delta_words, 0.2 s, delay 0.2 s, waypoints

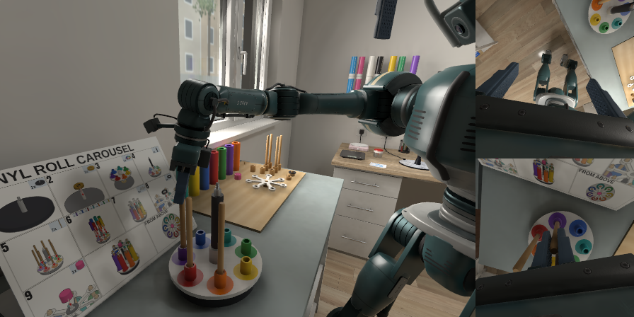R -113 232 484, -20 98 -1, -5 0 100, 11. L 210 -77 311, 0 100 0, -32 0 95, 110. Base. Camera 426, 1 29 96, 100 -4 0

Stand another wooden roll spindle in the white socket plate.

R down 8 close 11 L right 0 B500500500
